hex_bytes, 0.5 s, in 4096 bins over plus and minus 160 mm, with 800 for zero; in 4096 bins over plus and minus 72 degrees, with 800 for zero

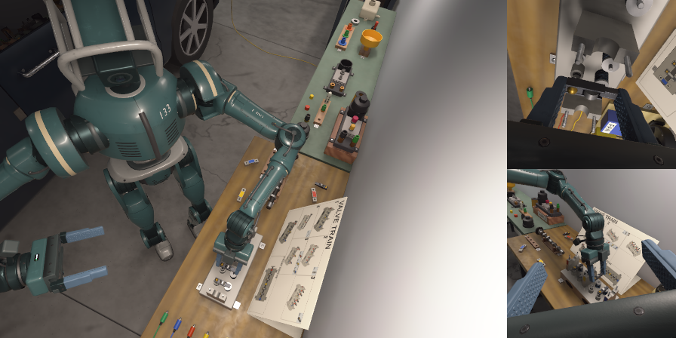R -277 652 184, 91 18 37, 41 -38 -83, 110. L 6 946 227, -13 94 -33, 93 0 -37, 56. Base. Camera 1903, 8 84 53, 100 -9 0

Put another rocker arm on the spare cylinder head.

80080080080080080000085581B91A8167F481C95D800800800
